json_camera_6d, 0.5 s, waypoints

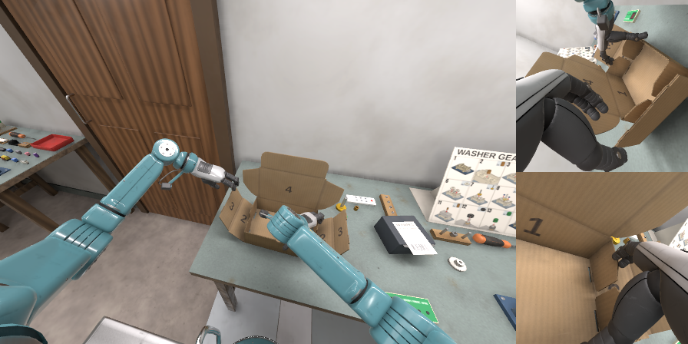R 152 216 611, 7 74 67, 79 -45 42, 96, tips 15 -35 107, 21 128 109, 4 127 110. L -117 53 634, 28 49 83, -95 0 32, 51, tips 15 -13 124, 21 -80 125, 4 -80 125. Base. Head 13 42. Camera 632, 0 -74 -67
{"right": {"position": [0.152, 0.216, 0.611], "rotation": [-0.611, -0.499, 0.615, 0.789, -0.448, 0.420], "gripper": 0.096, "thumb": [0.015, -0.035, 0.107], "index": [0.021, 0.128, 0.109], "middle": [0.004, 0.127, 0.110]}, "left": {"position": [-0.117, 0.053, 0.634], "rotation": [-0.154, 0.871, -0.466, -0.948, 0.002, 0.317], "gripper": 0.051, "thumb": [0.015, -0.013, 0.124], "index": [0.021, -0.080, 0.125], "middle": [0.004, -0.080, 0.125]}, "base": [0.000, 0.000, 0.000], "head": [0.230, 0.739]}

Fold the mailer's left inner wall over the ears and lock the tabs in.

{"right": {"position": [0.153, 0.221, 0.617], "rotation": [-0.603, -0.495, 0.625, 0.796, -0.427, 0.430], "gripper": 0.096, "thumb": [0.020, -0.032, 0.109], "index": [0.022, 0.121, 0.112], "middle": [0.005, 0.127, 0.110]}, "left": {"position": [-0.157, 0.098, 0.698], "rotation": [-0.137, 0.867, -0.478, -0.898, 0.095, 0.430], "gripper": 0.052, "thumb": [0.015, -0.014, 0.124], "index": [0.021, -0.080, 0.125], "middle": [0.004, -0.080, 0.125]}, "base": [0.000, 0.000, 0.000], "head": [0.230, 0.739]}
